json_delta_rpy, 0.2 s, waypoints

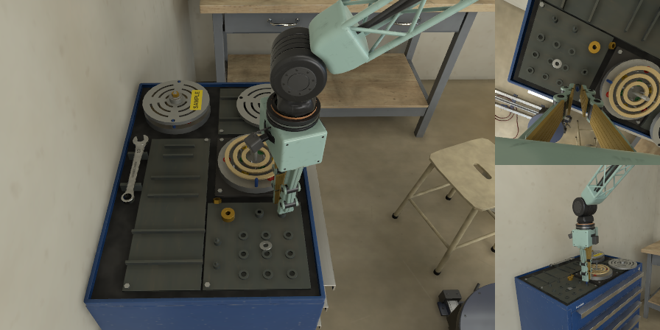R 906 -67 56, 0 0 -100, 28 -96 0, 17. Camera 991 469 763, -1 -67 -74, -100 1 0

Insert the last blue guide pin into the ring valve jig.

{"arm": {"position": {"x": 0.3, "y": 0.0, "z": -2.7}, "rotation": {"roll": 0.0, "pitch": -0.2, "yaw": 0.0}}}
